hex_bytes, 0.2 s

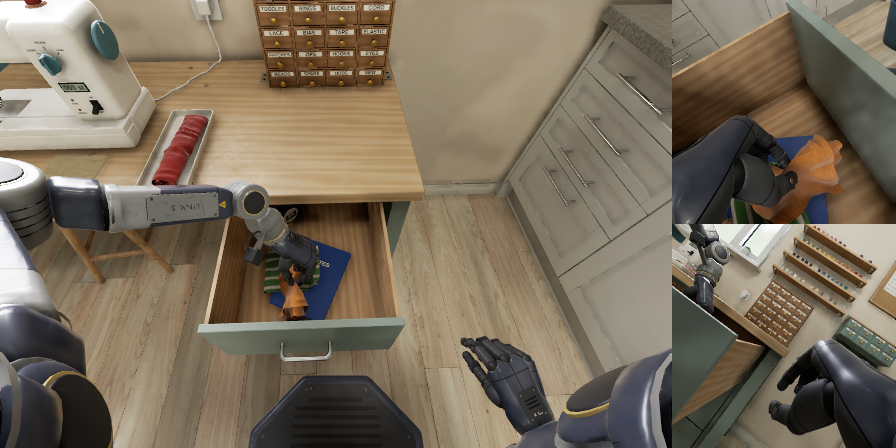R 241 576 120, -25 67 70, -22 -75 63, 6, tips 16 32 124, 16 61 125, 6 43 75, -10 40 66, -21 39 59. L -92 632 281, -19 95 -24, -98 -21 -3, 0, tips 16 -38 123, 17 -54 124, 7 -45 63, -10 -43 56, -22 -42 51. Base. Head 0 55. Camera 745, 0 82 57, 100 0 0

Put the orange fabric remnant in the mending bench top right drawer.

800800800800800800F048008008008008008008008008008008008008008008007FF7C07F8800800800FFF800800800800800800800800800800800800800800800800800800800800
